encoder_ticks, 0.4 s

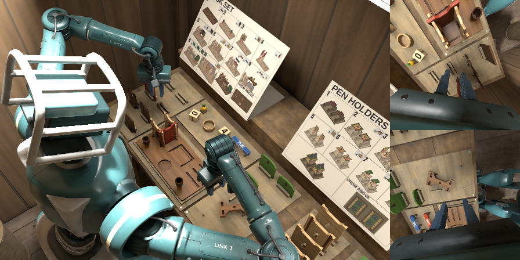R joints 81 57 -73 134 93 -100 -10, 322 -196 159, 0 0 -100, -100 5 0, 36. L joints 115 50 -118 109 -77 77 -84, 434 231 148, 0 -1 -100, -67 74 0, 24. Torso joints 370. Base. Camera -95 -573 1191, 40 45 -80, 74 -67 -1
2970,2697,1216,3572,3107,910,1930,36,3359,2622,701,3292,1171,2924,1088,24,370,0,0,2048

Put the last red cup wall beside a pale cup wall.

2970,2697,1215,3572,3106,910,1930,36,3350,2688,665,3167,1157,2932,1309,24,370,0,0,2048
